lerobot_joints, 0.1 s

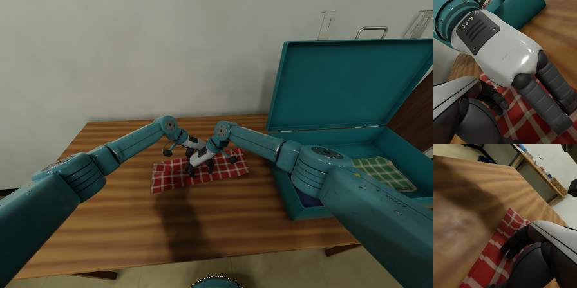R joints 76 2 -83 49 102 -60 -66, 524 62 20, 0 0 -100, -20 98 0, 55, tips 15 12 124, 21 81 125, 4 82 125. L joints 71 18 -70 54 93 -58 -56, 595 76 20, 0 0 -100, -20 98 0, 55, tips 15 -12 124, 21 -82 125, 4 -82 125. Torso joints 259. Base. Head 0 46. Camera 168 0 555, 70 0 -72, 0 -100 0
{"right_j1.pos": 75.9, "right_j2.pos": 1.6, "right_j3.pos": -83.0, "right_j4.pos": 48.9, "right_j5.pos": 101.8, "right_j6.pos": -59.8, "right_j7.pos": -65.9, "right_grip.pos": 57, "right_thumb_x.pos": 15.0, "right_thumb_y.pos": 11.6, "right_thumb_z.pos": 124.1, "right_index_x.pos": 21.1, "right_index_y.pos": 81.3, "right_index_z.pos": 125.3, "right_middle_x.pos": 4.2, "right_middle_y.pos": 81.7, "right_middle_z.pos": 124.9, "left_j1.pos": 71.5, "left_j2.pos": 18.1, "left_j3.pos": -70.4, "left_j4.pos": 53.7, "left_j5.pos": 93.0, "left_j6.pos": -58.1, "left_j7.pos": -56.2, "left_grip.pos": 57, "left_thumb_x.pos": 15.1, "left_thumb_y.pos": -12.0, "left_thumb_z.pos": 124.2, "left_index_x.pos": 21.1, "left_index_y.pos": -81.8, "left_index_z.pos": 124.9, "left_middle_x.pos": 4.2, "left_middle_y.pos": -81.7, "left_middle_z.pos": 124.7, "t1.pos": 258.8, "forward.pos": 0.0, "left.pos": 0.0, "turn_left.pos": 0.0, "pan.pos": 0.0, "tilt.pos": 45.7}

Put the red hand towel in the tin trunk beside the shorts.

{"right_j1.pos": 75.7, "right_j2.pos": 1.5, "right_j3.pos": -83.0, "right_j4.pos": 48.6, "right_j5.pos": 101.8, "right_j6.pos": -59.8, "right_j7.pos": -66.1, "right_grip.pos": 57, "right_thumb_x.pos": 15.1, "right_thumb_y.pos": 12.4, "right_thumb_z.pos": 124.1, "right_index_x.pos": 21.1, "right_index_y.pos": 81.1, "right_index_z.pos": 125.3, "right_middle_x.pos": 4.3, "right_middle_y.pos": 81.8, "right_middle_z.pos": 124.9, "left_j1.pos": 71.3, "left_j2.pos": 17.9, "left_j3.pos": -70.3, "left_j4.pos": 53.3, "left_j5.pos": 93.0, "left_j6.pos": -58.0, "left_j7.pos": -56.6, "left_grip.pos": 57, "left_thumb_x.pos": 14.6, "left_thumb_y.pos": -12.4, "left_thumb_z.pos": 124.2, "left_index_x.pos": 21.1, "left_index_y.pos": -81.5, "left_index_z.pos": 124.9, "left_middle_x.pos": 4.2, "left_middle_y.pos": -81.3, "left_middle_z.pos": 124.7, "t1.pos": 258.8, "forward.pos": -0.2, "left.pos": 0.0, "turn_left.pos": 0.0, "pan.pos": 0.0, "tilt.pos": 45.6}
